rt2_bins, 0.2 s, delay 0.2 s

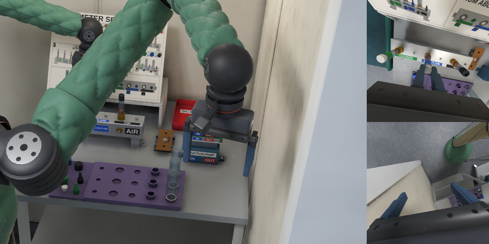R 80 -649 565, 0 0 -100, 0 100 0, 110. L 807 -58 219, 0 0 -100, 21 -98 0, 17. Base. Camera -871 -811 1272, 82 20 -54, 28 -96 7

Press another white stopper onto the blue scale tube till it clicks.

0 128 128 128 128 128 128 0 128 128 124 128 128 128 255 128 128 128
